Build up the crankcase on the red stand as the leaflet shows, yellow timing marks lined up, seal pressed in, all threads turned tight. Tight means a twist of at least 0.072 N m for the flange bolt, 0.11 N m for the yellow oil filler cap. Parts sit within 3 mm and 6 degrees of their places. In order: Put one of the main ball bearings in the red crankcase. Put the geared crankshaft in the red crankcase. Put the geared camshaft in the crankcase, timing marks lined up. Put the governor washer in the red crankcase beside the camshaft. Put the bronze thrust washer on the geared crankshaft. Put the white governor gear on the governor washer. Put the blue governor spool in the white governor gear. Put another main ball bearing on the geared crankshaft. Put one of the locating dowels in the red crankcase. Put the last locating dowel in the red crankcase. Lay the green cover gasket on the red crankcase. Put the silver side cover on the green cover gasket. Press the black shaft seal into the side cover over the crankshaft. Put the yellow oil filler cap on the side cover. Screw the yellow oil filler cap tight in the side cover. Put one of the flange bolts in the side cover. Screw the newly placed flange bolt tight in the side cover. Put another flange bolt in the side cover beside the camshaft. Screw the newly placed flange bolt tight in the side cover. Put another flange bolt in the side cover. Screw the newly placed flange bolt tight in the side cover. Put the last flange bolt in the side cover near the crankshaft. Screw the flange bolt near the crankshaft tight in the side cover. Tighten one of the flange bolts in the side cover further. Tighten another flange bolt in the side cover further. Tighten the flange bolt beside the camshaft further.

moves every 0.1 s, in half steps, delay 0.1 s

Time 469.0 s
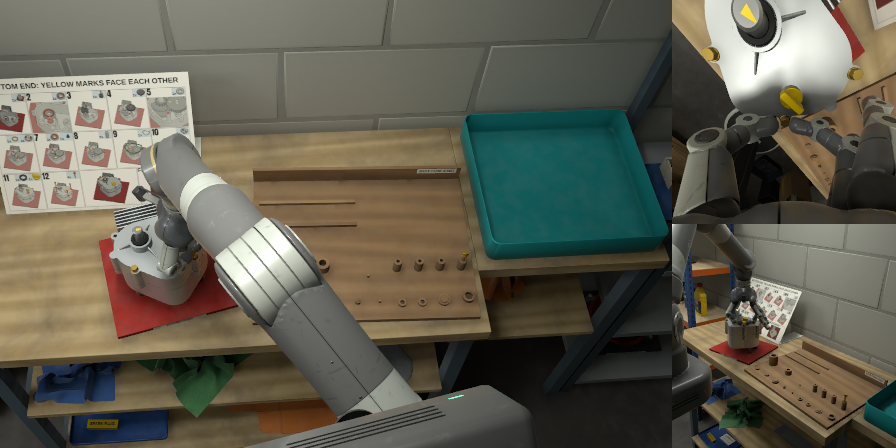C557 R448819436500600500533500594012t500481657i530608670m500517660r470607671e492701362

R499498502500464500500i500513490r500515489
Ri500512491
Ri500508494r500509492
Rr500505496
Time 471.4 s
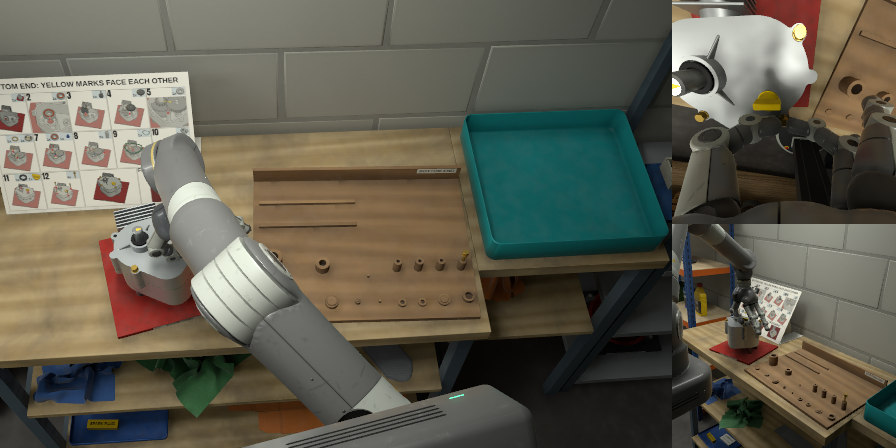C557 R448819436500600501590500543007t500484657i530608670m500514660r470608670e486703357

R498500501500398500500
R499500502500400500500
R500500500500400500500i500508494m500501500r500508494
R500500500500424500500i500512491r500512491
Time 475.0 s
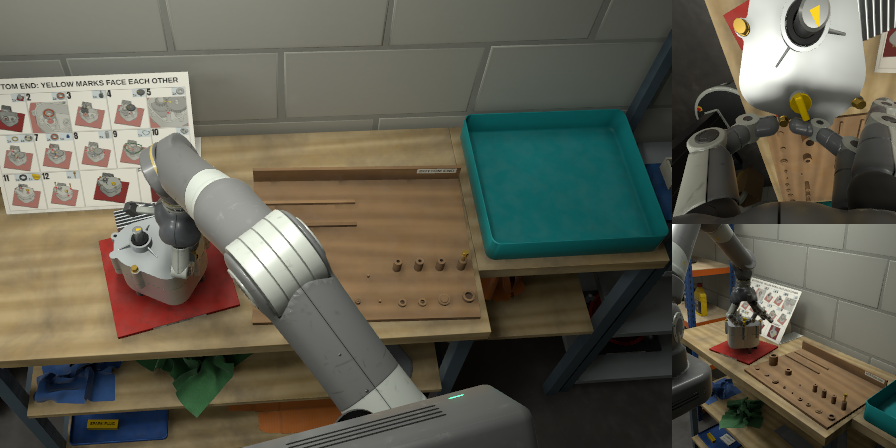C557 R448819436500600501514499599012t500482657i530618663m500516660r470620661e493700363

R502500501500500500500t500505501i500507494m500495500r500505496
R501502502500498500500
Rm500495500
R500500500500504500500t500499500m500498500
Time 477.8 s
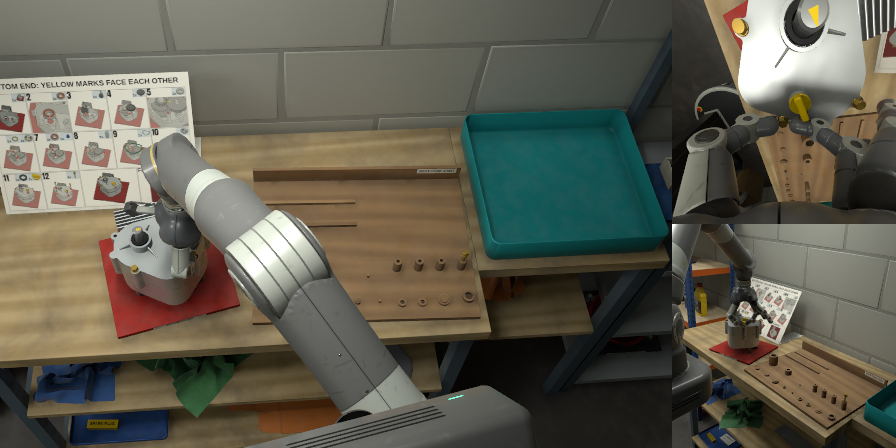C557 R448819436500600501513499599012t500481657i530622659m500517660r470622659e494701363

R502500501500500500500t500505501i500502498m500495500r500503497
R500500500500496500500
Rt500505500m500494500r500501499
R502498501500502500500t500499500m500494500
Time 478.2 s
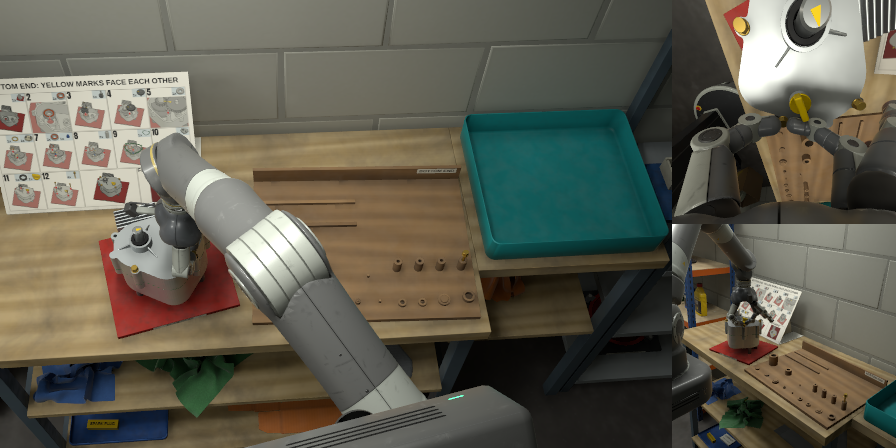C557 R448819436500600501512499599005t500484659i530624657m500513661r470624657e494701364

R502500501500530500500t500501498i500500501m500497498r500499501
R502502501500570500500t500503497i500497503m500495496r500494505
R501502498500596500500i500494505m500497497r500493506
R501502498499604502500t500504498i500493506m500496498r500492506
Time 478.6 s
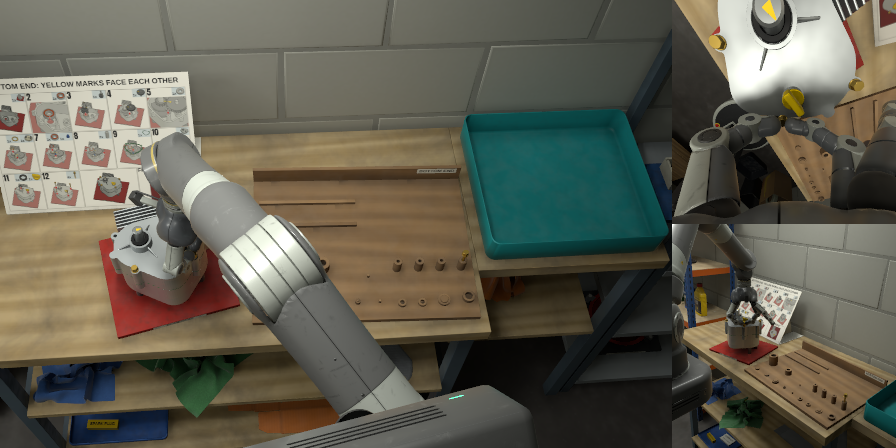C557 R448819437500600501555499583004t500484658i530622660m500512660r470620661e490702361

R499502498499606502500i500492506m500495498r500492506
R499502498500604500500t500504499i500492506m500494498r500492506
R499502498500580500500t500504498i500492506m500493497r500493505e469516477
R499502498500538500500t500505498i500492505m500492496r500492505
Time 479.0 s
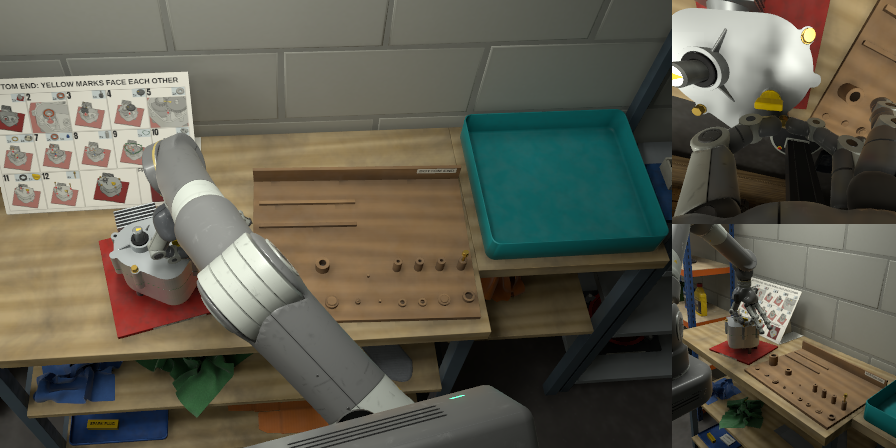C557 R449819437500600501597500524004t500485658i530612667m500512660r470611668e484704356

Ri500492505m500491496r500492505
Rt500505497i500493504m500490495r500492505
Ri500492504r500492504
R496500499500494500500t500503499i500498501m500495498r500499501
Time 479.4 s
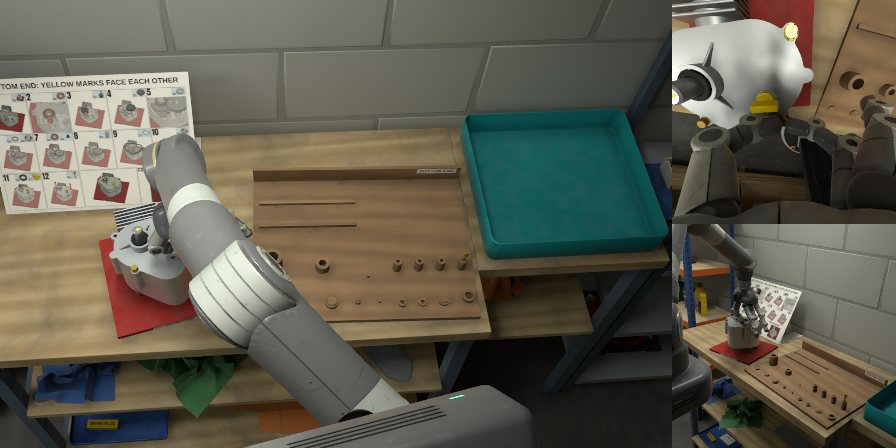C557 R449819437500600501598500520004t500485658i530603672m500512660r470601674e484705355

R496500499500488500500t500500501i500504498m500499500r500505497
R498500499500466500500t500498500m500501500
R498500499500428500500t500496500m500503500
R498502499500404500500m500503500
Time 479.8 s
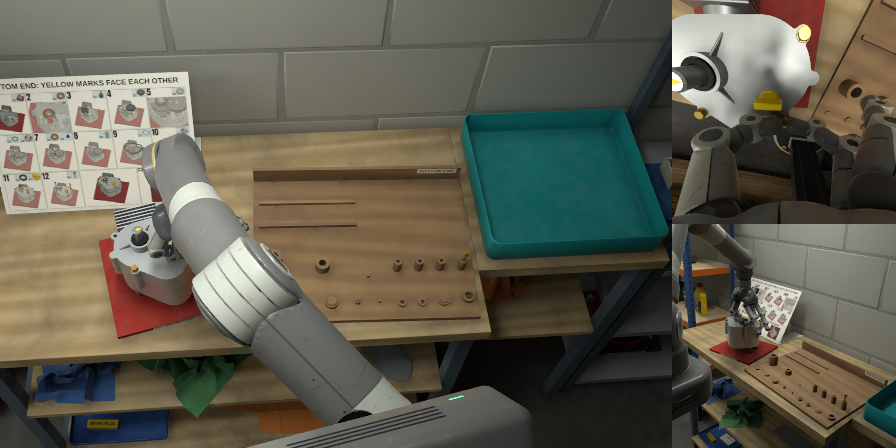C557 R448819436500600500588500547007t500484658i530606671m500514660r470605671e486703357

R498500499500398500500
R500500500501400498500m500502500
R500500500501400498500i500505497r500504497
R500500500500424500500i500511492r500511493
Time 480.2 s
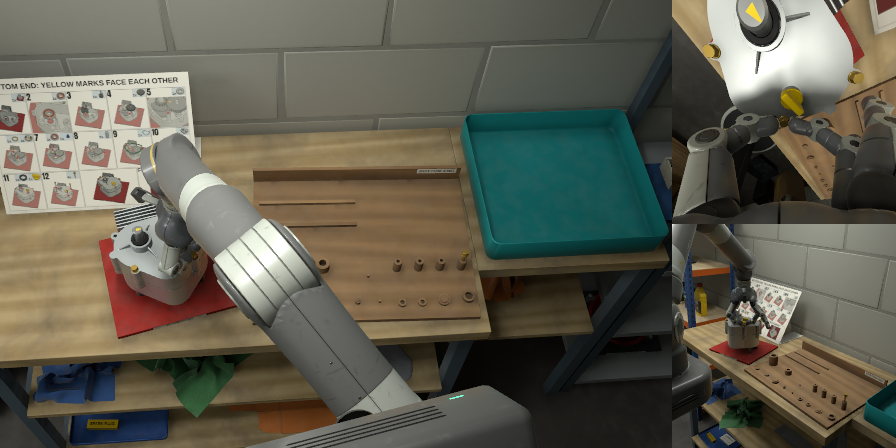C557 R448819436500600501529499596012t500482658i530608670m500516660r470607670e492701362

R501498502499466502500i500513490r500513491
R500500500500492500500i500511491r500512491
R500500500i500508494r500508493
Ri500505496
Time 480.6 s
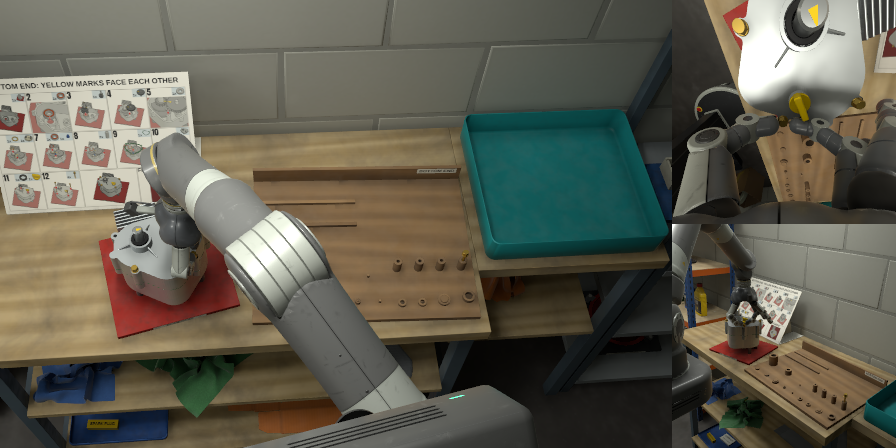C557 R448819436500600501513499599012t500481658i530622659m500517660r470621660e493701363

Rt500505500m500494500r500503497
R500500500500504500500i500501499
R500500500500506500500t500505500m500494500
R500500500500508500500t500499500m500498500
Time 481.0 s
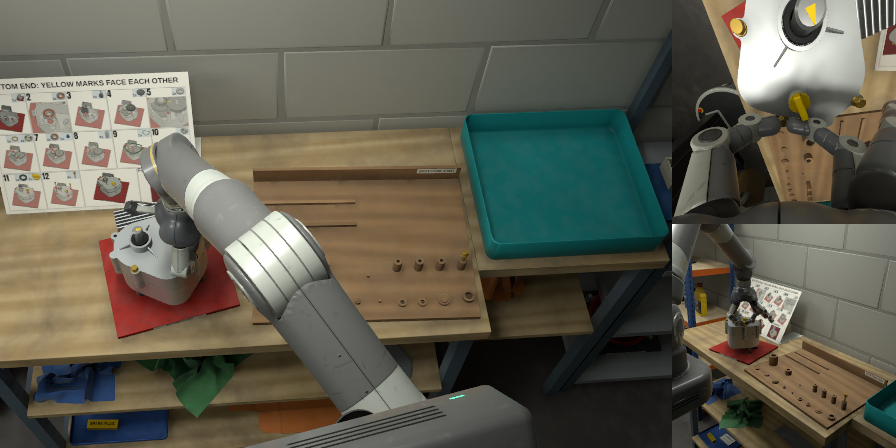C557 R448819436500600501516499599005t500484659i530625657m500513661r470624657e493701363

R500502500499530502500t500501498i500499501m500496497r500499501
R500502500499568502500t500502497i500494505m500495496r500497503
R501502498498592499500i500493506r500495504
R501500498498600499500t500503499i500492506m500495498r500494505
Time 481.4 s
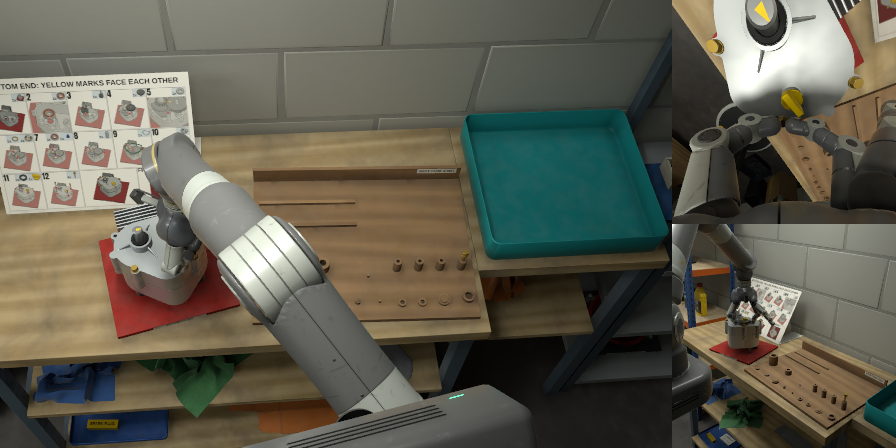C557 R448819437500600500558500582004t500484657i530620661m500512660r470621659e490702361

R501500498500600500500t500503499i500492506m500494498r500493505
R501500498502600501500t500504499i500492506m500493497r500493505
R499502498500578500500t500504498i500492505r500493505
R499502498500536500500i500492505m500492496r500493505
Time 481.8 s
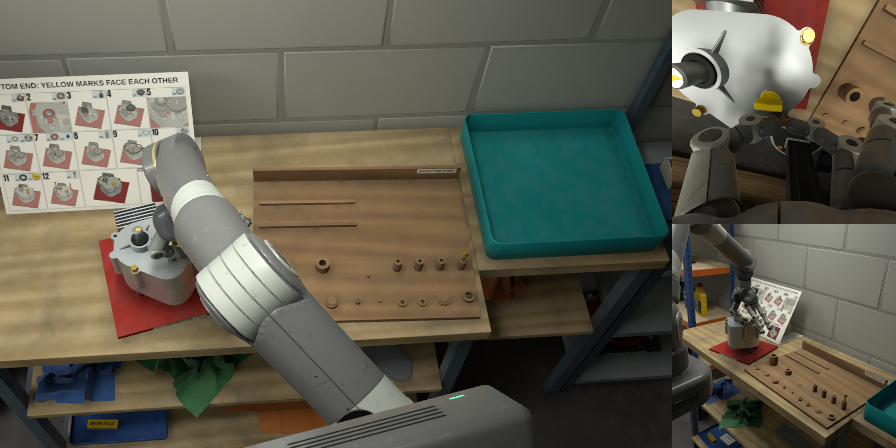C557 R449819437500600500597500524004t500485658i530610668m500512660r470613665e485704356

Rt500505497i500492505m500491495r500493505
Ri500492505r500492505
Ri500492504r500492505
R497500497500496500500t500502499i500498501m500495498r500498501
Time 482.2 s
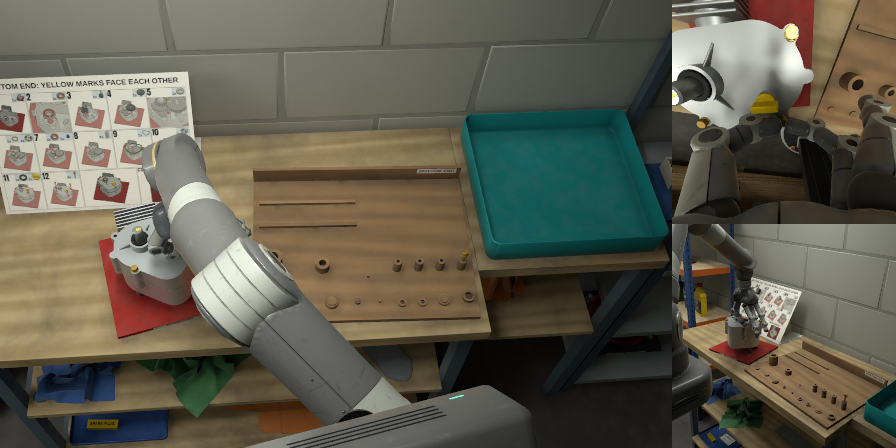C557 R449819437500600501598500520004t500485658i530600674m500512660r470604672e484704356

R497500497500490500500t500499500i500505497m500499500r500505497
R497500497500466500500t500498500m500501500
R499500498500428500500t500497500m500503500
R498500499500404500500t500497500m500503500
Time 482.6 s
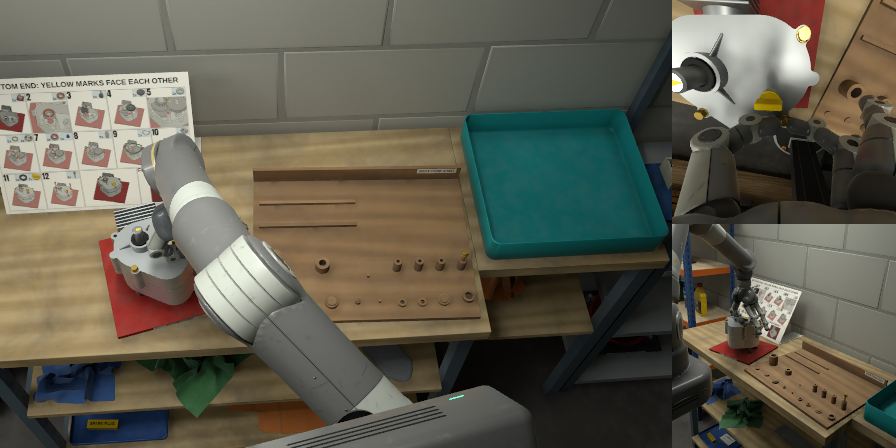C557 R448819436500600501588500547007t500484658i530605671m500514660r470608669e486703358

R499500502500398500500
R499500502500400500500
R500500500500400500500i500509494m500501500r500507495
R500500500500424500500i500513491r500511492e513496514
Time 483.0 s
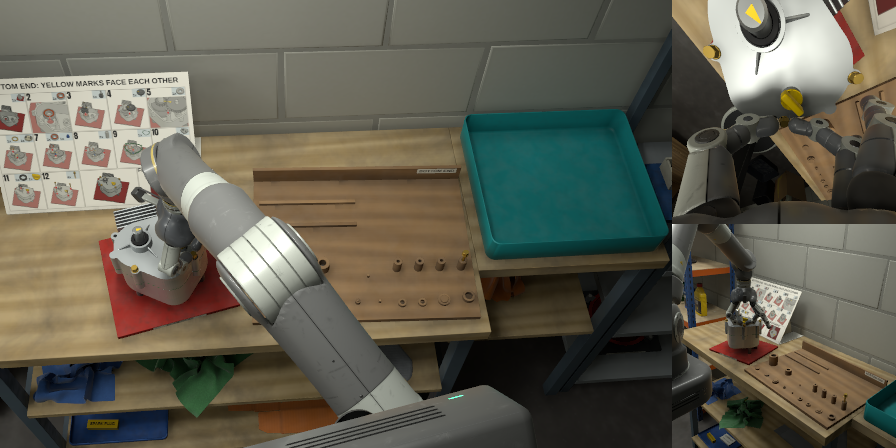C557 R448819436500600501529499596011t500482658i530607670m500516660r470610668e493701363

R500500500500464500500i500513491r500511492
Ri500510493r500508494
Ri500507494r500506496
hold
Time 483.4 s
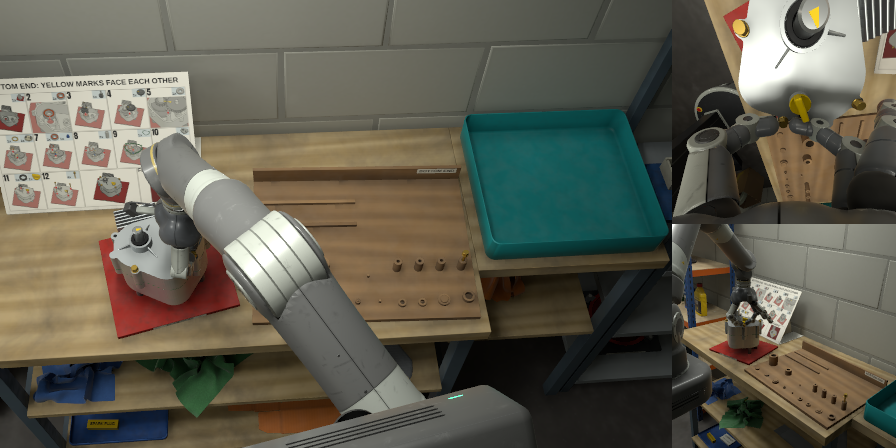C557 R448819436499600501513499599012t500482657i530623659m500516660r470623658e493700363

Rt500505500i500502498m500494499r500502498
hold
Rm500495500r500502498
Rt500499500m500499500
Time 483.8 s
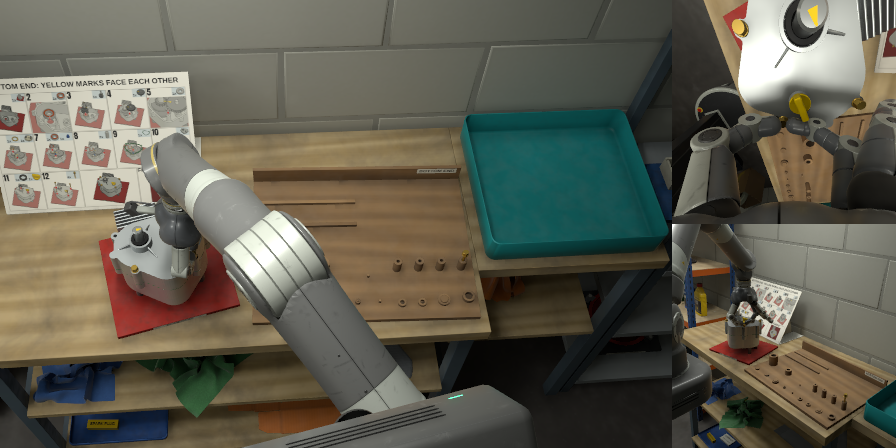C557 R448819436499600501514499599005t500485658i530622659m500513661r470622660e493700363

Rt500501499i500502498m500496498r500502498
Rt500503497i500498502m500494496r500498502
R502500499500502500500t500502498i500496503m500496497r500497503
R502500499500506500500t500503498i500496503m500495497r500496503
R502500501498530499500t500504498i500496503m500494497r500496503
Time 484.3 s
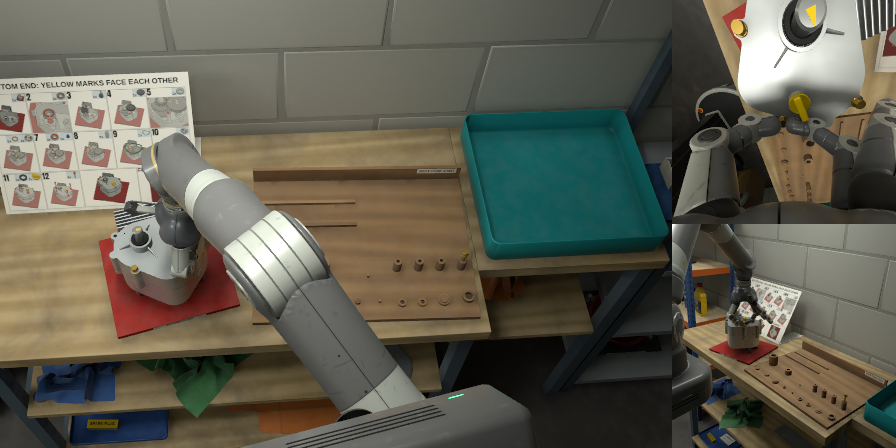C557 R448819437499600501516499599005t500484657i530615665m500512660r470618663e493700363

R501500498498568499500i500498501m500493497r500495504
R501500498500594500500t500505498i500499501m500493497r500492505
R501502498500602500500i500499500m500492496r500493505
R501502498500602500500i500499500r500494504
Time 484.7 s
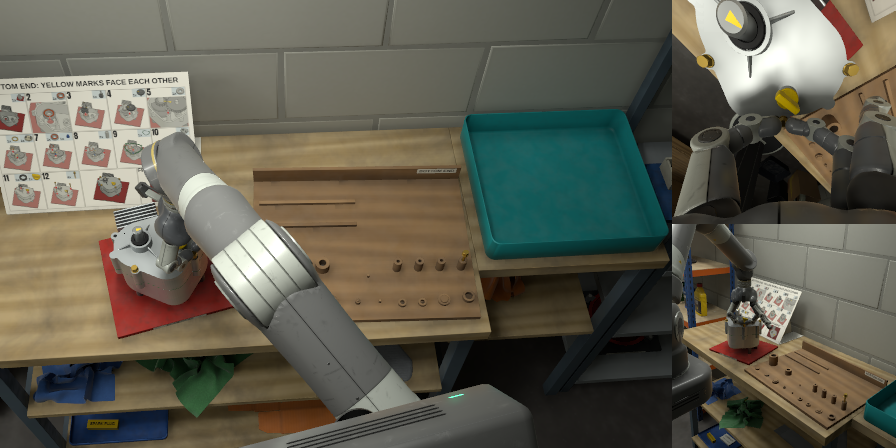C557 R448819437500600500572500569004t500485658i530609669m500512660r470610669e488702360

R501502496500602500500r500493504
R499502496500580500500
R499502498500538500500
Ri500505497r500495502
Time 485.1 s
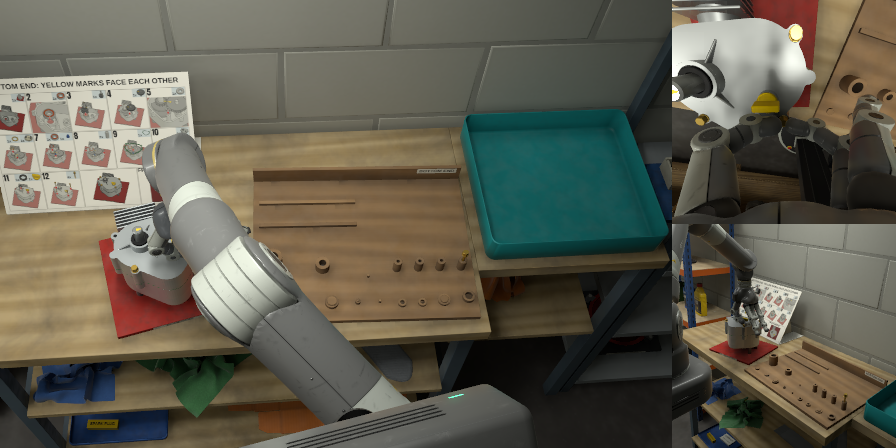C557 R449819437500600500598500520004t500485658i530603673m500512660r470603673e484704356

R497502497
Rr500495502
R497500497500496500500t500502499i500500499m500495498r500499500
R497500497500490500500t500499500i500496502m500499500r500503499
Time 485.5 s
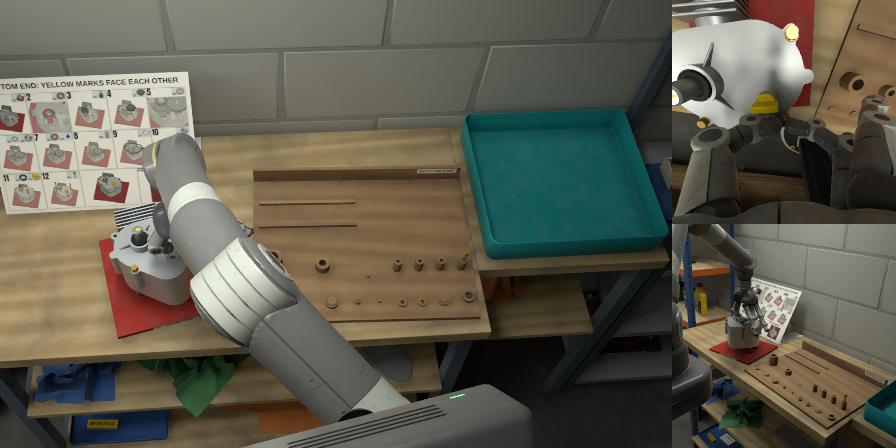C557 R449819437500600500598500521004t500485658i530607671m500512660r470597675e484704356

R497500497500466500500t500498500i500497502m500501500
R497500497500428500500t500497500i500500501m500503500
R498502499500404500500t500497500i500499501m500503500
R500500500500400500500i500499500r500501499
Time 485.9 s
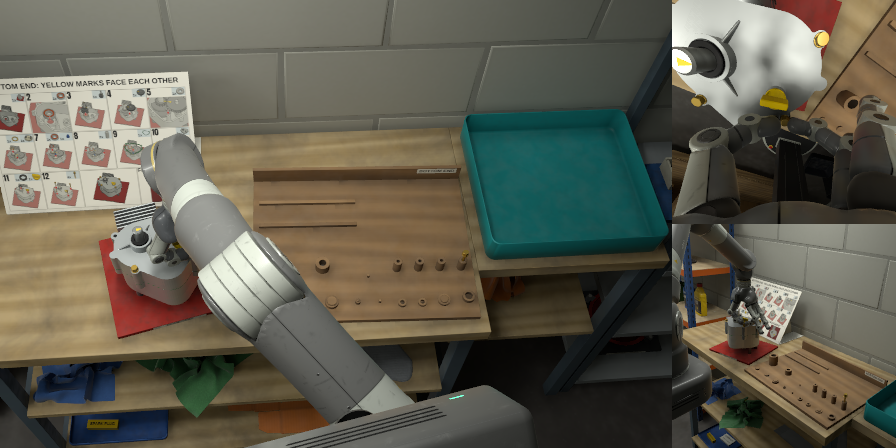C557 R448819436500600500577500563009t500483658i530604673m500515660r470601673e488702359

R500500500500400500500i500502499r500503498
R500500500500400500500t500499500i500508494r500509494
R499498502500422500500i500511493r500514491
R499498502500464500500i500519486r500516489
